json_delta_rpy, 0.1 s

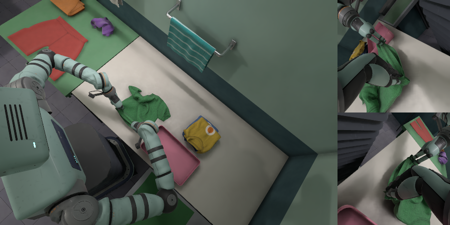R 369 -17 61, 4 -16 -99, -26 95 -16, 0, tips 12 34 105, 18 41 105, 3 40 106. L 340 154 53, 0 0 -100, -29 96 0, 0, tips 11 -34 105, 18 -40 105, 4 -41 106. Base. Camera 323 -230 1037, 24 22 -95, 85 -52 10

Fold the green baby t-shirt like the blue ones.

{"right": {"position": {"x": 9.0, "y": 6.4, "z": 15.9}, "rotation": {"roll": 1.6, "pitch": 0.1, "yaw": -0.5}}, "left": {"position": {"x": 6.5, "y": 5.2, "z": 17.6}, "rotation": {"roll": -0.3, "pitch": -0.5, "yaw": 0.7}, "grip": 0.01}}
